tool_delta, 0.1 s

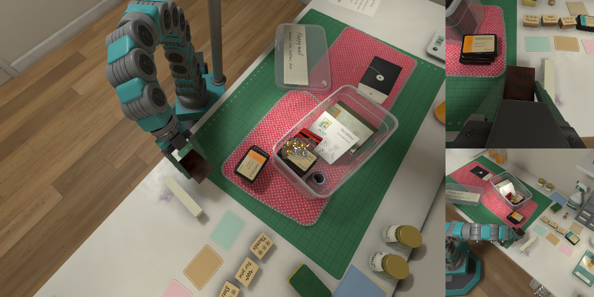R -90 619 204, 43 81 -39, -68 0 -73, 61. Camera 1459, -2 92 39, 100 2 0

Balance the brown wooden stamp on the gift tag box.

R508543508498501502490
